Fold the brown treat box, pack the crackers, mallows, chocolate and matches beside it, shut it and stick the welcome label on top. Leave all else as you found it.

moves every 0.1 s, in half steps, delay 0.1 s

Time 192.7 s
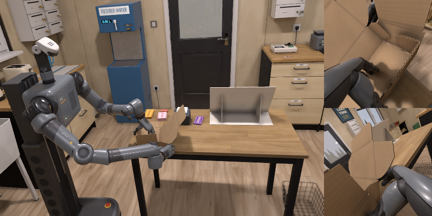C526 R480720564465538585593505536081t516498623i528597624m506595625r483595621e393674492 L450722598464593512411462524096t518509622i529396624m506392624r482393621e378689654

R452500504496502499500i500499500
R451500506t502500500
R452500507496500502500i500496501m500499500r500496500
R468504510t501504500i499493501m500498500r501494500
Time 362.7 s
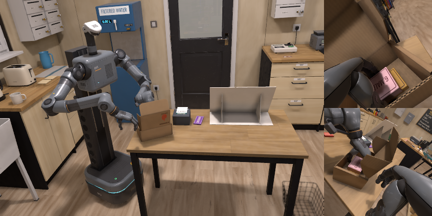C526 R431696589499599511599500510068t517504624i527589625m506589625r484589621e320655594 L466722623500600500469500595072t517497624i528409625m506409625r483409621e449679735

L499446502
L499422502e523478498
L498416506
L498424530500498500500
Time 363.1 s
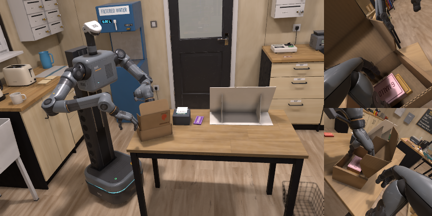C526 R431696589499599511599500510068t517504624i527589625m506589625r484589621e320655594 L466709624500600500469500595072t517498624i528409625m506409625r483409621e452677736

L499442567502494501500
L509460589502486501500
L525474586500472500500
L546486570500464500500
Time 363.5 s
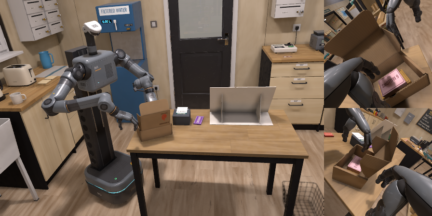C526 R431696589499599511599500510068t517504624i527589625m506589625r484589621e320655594 L467698638500600500461500592072t517498624i528409625m506409625r483409621e454676745

L567498551502464501500
L588506532502466501500
L602512518502468501500
L609512510501470498500
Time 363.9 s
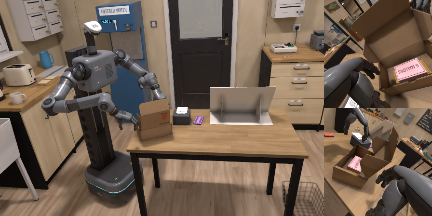C526 R431696589499599511599500510068t517504624i527589625m506589625r484589621e320655594 L480697648500600500441500581072t517498624i528409625m506409625r483409621e454677753

L610514509501470498500
L610512509500470500500
L609514507498472499500e519476477
L611514507500472497500
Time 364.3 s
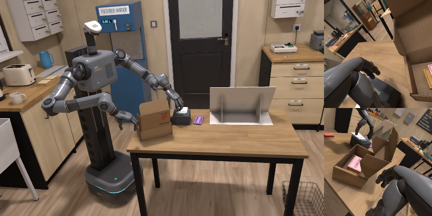C526 R431696589499599511600500510068t517504624i527589625m506589625r484589621e320655594 L507700650499600500422499563072t517498624i528409625m506409625r483409621e457674749

L611514507501472498500
L610512506498472499500
L611512507500470497500
L600512508500474497500
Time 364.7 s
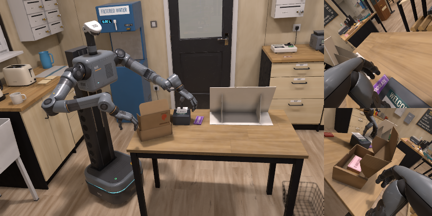C526 R431696589499599511600500510068t517504624i527589625m506589625r484589621e320655594 L531703652499600500411499545072t517498624i528409625m506409625r483409621e461668740

L581510505500478497500
L554506504500486497500
L523500501500494497500
hold
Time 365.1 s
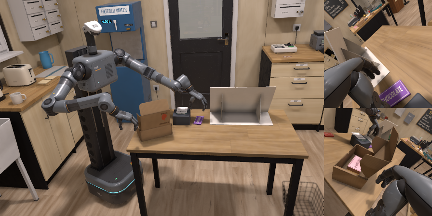C526 R431696589499599511600500510068t517504624i527589625m506589625r484589621e320655594 L547705654499600500405499532072t517498624i528409625m506409625r483409621e463660729

hold
L500502500500500500500
hold
hold
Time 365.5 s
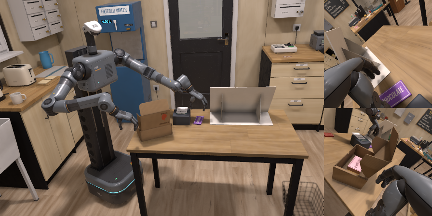C526 R431696589499599511599500510068t517504624i527589625m506589625r484589621e320655594 L547705654500600500405500532072t517498624i528409625m506409625r483409621e463660729

L498536499t500499500r500502500
L498574499500502500500t500494500i500503500m500501499
L500592500t500498500i500502500m500502500
L501588498t500497500m500501500
